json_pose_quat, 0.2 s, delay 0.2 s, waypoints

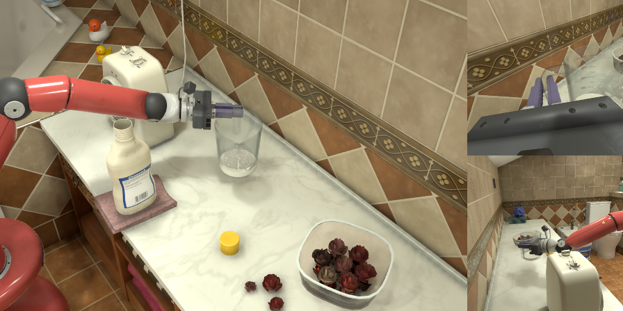R 779 -220 195, 82 -56 -9, -56 -83 -4, 10. Camera 99 -1112 1004, 45 61 -65, 80 -60 0
{"arm": {"position": [0.779, -0.220, 0.195], "rotation": [0.185, 0.703, -0.230, 0.647], "gripper": 0.010}}

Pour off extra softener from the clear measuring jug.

{"arm": {"position": [0.796, -0.224, 0.130], "rotation": [0.188, 0.706, -0.223, 0.646], "gripper": 0.000}}
